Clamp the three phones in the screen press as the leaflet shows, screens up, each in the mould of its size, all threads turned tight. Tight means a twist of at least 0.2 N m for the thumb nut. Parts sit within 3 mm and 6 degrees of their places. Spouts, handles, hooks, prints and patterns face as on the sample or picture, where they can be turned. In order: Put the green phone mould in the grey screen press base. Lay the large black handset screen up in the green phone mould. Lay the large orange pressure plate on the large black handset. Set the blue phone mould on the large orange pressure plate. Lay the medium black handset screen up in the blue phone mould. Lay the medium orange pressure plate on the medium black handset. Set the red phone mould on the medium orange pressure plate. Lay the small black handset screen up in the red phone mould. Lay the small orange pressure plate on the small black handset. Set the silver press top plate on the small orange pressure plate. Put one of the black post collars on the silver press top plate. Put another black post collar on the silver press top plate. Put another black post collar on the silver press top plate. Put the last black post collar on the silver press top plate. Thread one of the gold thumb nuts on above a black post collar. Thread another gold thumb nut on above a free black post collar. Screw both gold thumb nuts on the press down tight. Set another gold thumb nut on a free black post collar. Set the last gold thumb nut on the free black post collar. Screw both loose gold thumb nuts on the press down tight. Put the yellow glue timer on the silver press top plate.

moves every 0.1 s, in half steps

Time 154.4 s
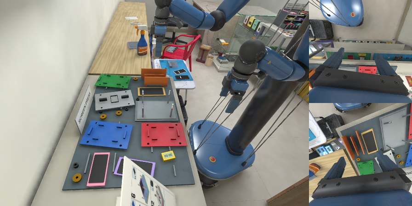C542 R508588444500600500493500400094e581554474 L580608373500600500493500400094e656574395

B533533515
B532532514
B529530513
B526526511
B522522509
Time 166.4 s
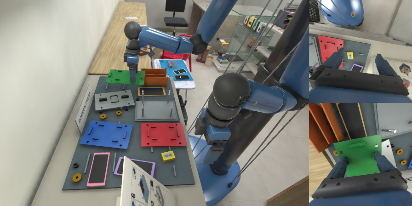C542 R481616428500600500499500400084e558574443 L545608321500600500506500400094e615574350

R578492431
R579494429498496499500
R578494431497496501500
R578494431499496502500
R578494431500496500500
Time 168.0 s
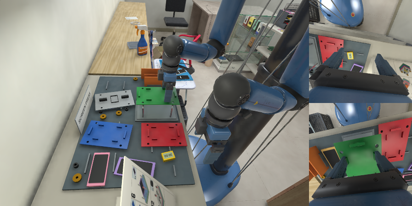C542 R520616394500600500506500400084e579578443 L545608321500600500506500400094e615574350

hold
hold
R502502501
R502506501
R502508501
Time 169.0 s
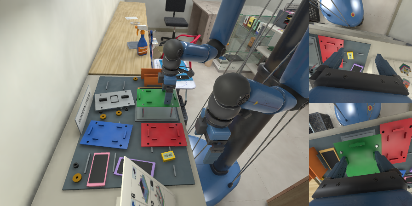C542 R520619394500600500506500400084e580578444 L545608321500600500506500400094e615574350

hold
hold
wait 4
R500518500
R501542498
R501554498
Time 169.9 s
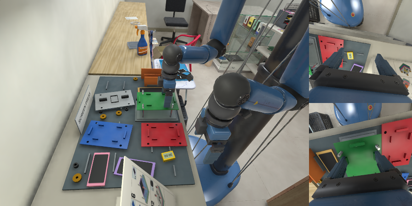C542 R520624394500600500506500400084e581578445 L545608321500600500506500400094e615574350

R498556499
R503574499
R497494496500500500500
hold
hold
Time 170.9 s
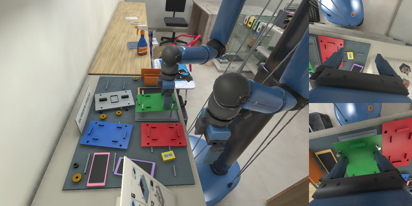C542 R520625394500600500507500400084e580578444 L545608321500600500506500400094e615574350

R500492500499500511500
R502494501497498510500
R502500501
R500504500
R498506499
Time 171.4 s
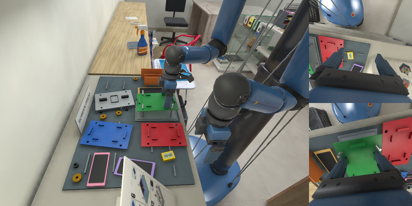C542 R520625394495600499507499400084e583578446 L545608321500600500506500400094e615574350

R500504500
R500502500
hold
hold
R500498500
R501514498501500503500
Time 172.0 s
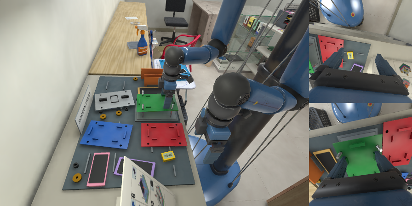C542 R520626394495600499507499400084e583578446 L545608321500600500506500400094e615574350

R501532498
R500540500
R500538500
R500528500
R501516498
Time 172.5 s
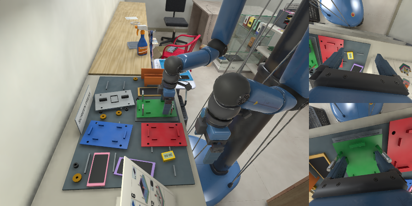C542 R520636394495600500507500400084e583578447 L545608321500600500506500400094e615574350

R501512498
R500510500
hold
hold
hold
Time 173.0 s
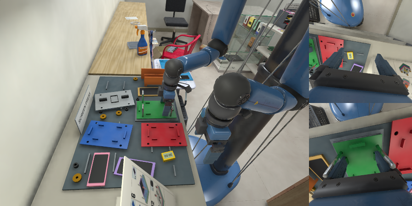C542 R520638394493600500507500400084e584578447 L545608321500600500506500400094e615574350

R500498500500500500500
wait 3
R500500500500500500510
R500500500500500500509
hold
hold
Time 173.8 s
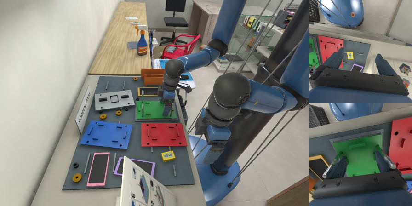C542 R520638394493600500507500400084e584578447 L545608321500600500506500400094e615574350

hold
hold
R500490500499500497500
R502468501
R502446501499500497500
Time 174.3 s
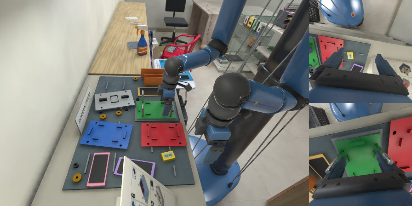C542 R520635394494600499507500400093e584578447 L545608321500600500506500400094e615574350

R500426500
R498424504
R493442514
R485468531501500498487
R473492556502498496500
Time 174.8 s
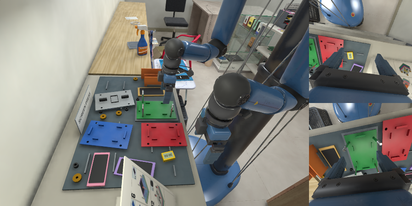C542 R518619398495600499507499400093e583578446 L545608321500600500506500400094e615574350

R463508576
R461516585502498496500
R461516585502496496500
R461516581
R466520570501498498500
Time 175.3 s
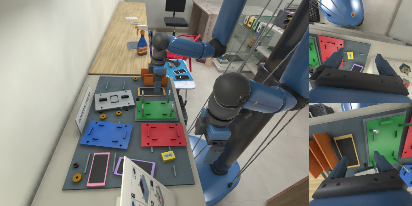C542 R509622418499600499510499400080e583578447 L545608321500600500506500400094e615574350

R475532552
R484544532501498498500
R492554516
R497550507502500501500
R501528503
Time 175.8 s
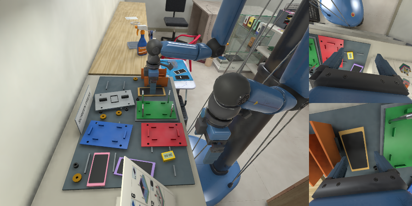C542 R504634428501600499511499401080e581578447 L545608321500600500506500400094e615574350

hold
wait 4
R500500500
hold
hold
R499512511
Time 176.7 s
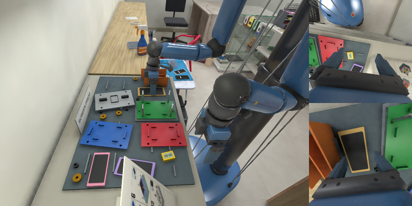C542 R504635428500600500511500401080e582578447 L545608321500600500506500400094e615574350

R498522521
R500524518
R499520506
R500518500
R501516498
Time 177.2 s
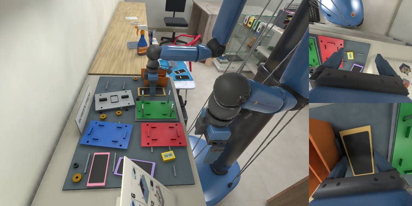C542 R504641432500600499511499401080e582578447 L545608321500600500506500400094e615574350

hold
R500502500
R500500500500502500489
hold
hold
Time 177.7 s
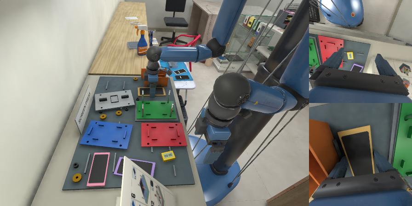C542 R504643431500600500510500400080e582578447 L545608321500600500506500400094e615574350

hold
hold
hold
hold
R500500500500500500493
R500500500500500500504
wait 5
R500484500
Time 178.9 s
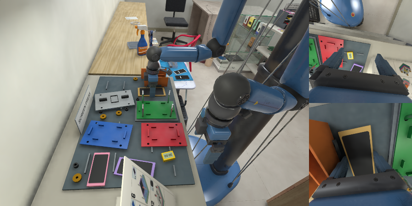C542 R504642431500600500510500400075e582578447 L545608321500600500506500400094e615574350

R500466500
R499440502
R500418500
R502418492
R504430478
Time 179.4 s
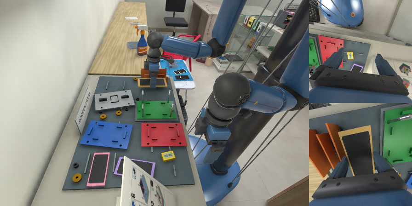C542 R504624430500600500510500400075e581578447 L545608321500600500506500400094e615574350

R507444448
R512454419500502500500
R515460405
R515462401498502499500
R513464404497504501500
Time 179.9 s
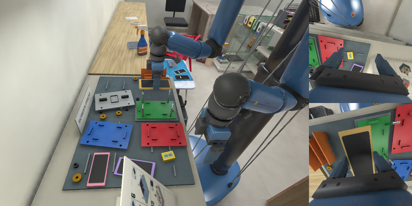C542 R508612407500600500508500400075e576577444 L545608321500600500506500400094e615574350

R513470413496504503500
R510492434497502501500
R507520459501500498500
R504558478502500496500
R501586489
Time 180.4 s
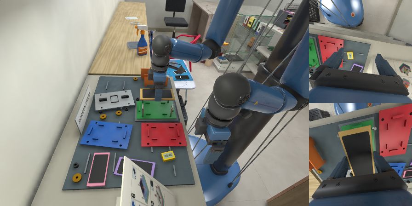C542 R510616394500600500507500400075e572577439 L545608321500600500506500400094e615574350

R502588496
R503572499
R502540501
R500512500
hold
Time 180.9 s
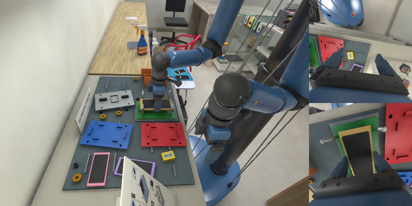C542 R510631393500600500507500400075e574577440 L545608321500600500506500400094e615574350

hold
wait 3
R500514500
R500528500
R500526500
R500516500
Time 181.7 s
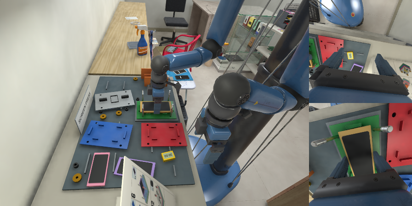C542 R510636393500600500507500400075e574577440 L545608321500600500506500400094e615574350

R500512500
R502514501500500500500
R502516501
hold
hold
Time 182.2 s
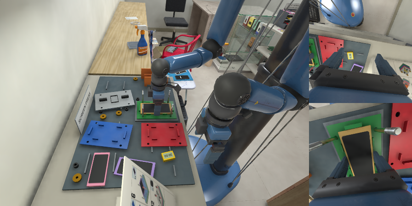C542 R510639393500600500507500400075e574577440 L546608321500600500506500400094e615574350

hold
hold
hold
hold
hold
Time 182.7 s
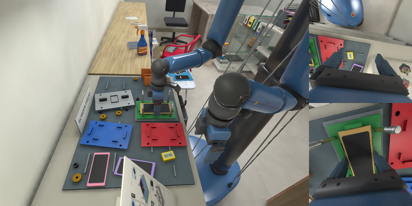C542 R510639393500600500507500400075e574577440 L545608321500600500506500400094e615574350

R498500499500500500510
R500500500500500500509
R500500500
hold
R499488502
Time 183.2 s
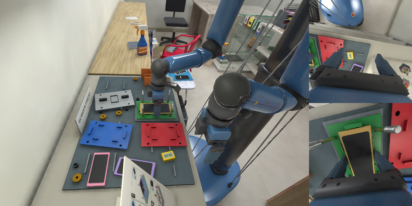C542 R510639393500600500507500400084e574577440 L545608321500600500506500400094e615574350

R500468504
R504456524
R507456554
R509464578
R509472591
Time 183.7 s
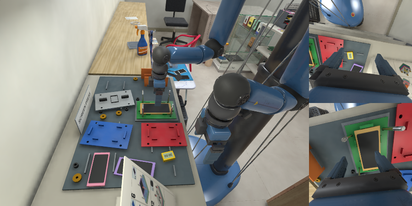C542 R511629404500600499507499400084e579578445 L545608321500600500506500400094e615574350

R509478596500500500460
R509480596502500501460
R508482597502500501460
R508482597502500501460
R509482596503500499460
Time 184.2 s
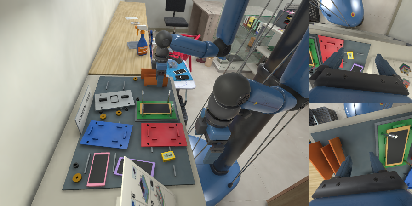C542 R513623431499600499507499400046e590578449 L545608321500600500506500400094e615574350

R510482598503500499470
R507482599
R508484597
R508484593
R508486584
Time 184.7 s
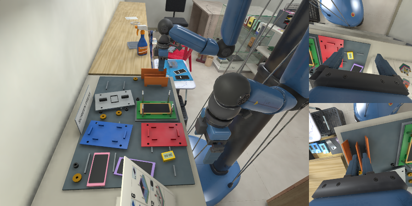C542 R516618457500600499507499400016e593577447 L545608321500600500506500400094e615574350

R506498565
R504520542
R500526522
R501514507
R499504502500500500500
